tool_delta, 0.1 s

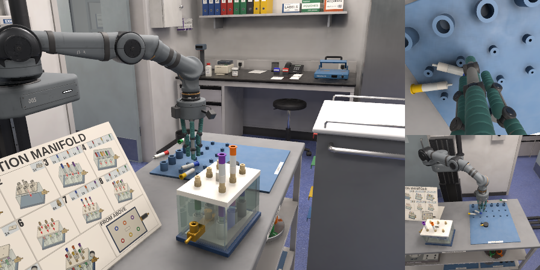R -45 457 1175, 0 100 0, -3 0 100, 26. Base. Camera 509, -1 31 95, 100 3 0

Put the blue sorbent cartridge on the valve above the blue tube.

R486489504500500501500 B500500500
